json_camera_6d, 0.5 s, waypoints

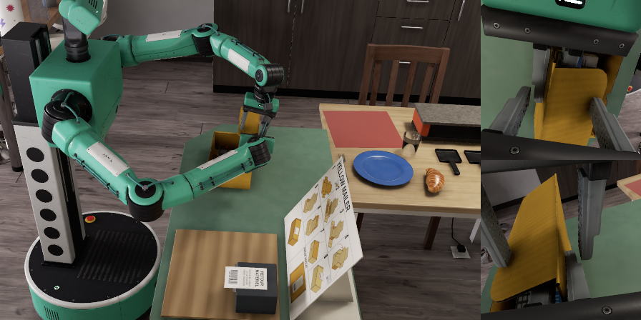R 53 -82 1872, 0 -28 96, 99 15 4, 12. L 45 -107 1856, -23 78 58, -97 -23 -8, 67. Base. Camera 1208, 4 -81 -58
{"right": {"position": [0.053, -0.082, 1.872], "rotation": [0.153, -0.948, -0.278, 0.988, 0.148, 0.038], "gripper": 0.012}, "left": {"position": [0.045, -0.107, 1.856], "rotation": [-0.070, 0.580, -0.812, -0.971, -0.227, -0.078], "gripper": 0.067}, "base": [0.000, 0.000, 0.000]}

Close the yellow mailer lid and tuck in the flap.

{"right": {"position": [0.048, -0.034, 1.813], "rotation": [0.158, -0.950, -0.268, 0.987, 0.156, 0.030], "gripper": 0.036}, "left": {"position": [0.040, -0.109, 1.856], "rotation": [-0.070, 0.580, -0.812, -0.972, -0.221, -0.074], "gripper": 0.052}, "base": [0.000, 0.000, 0.000]}
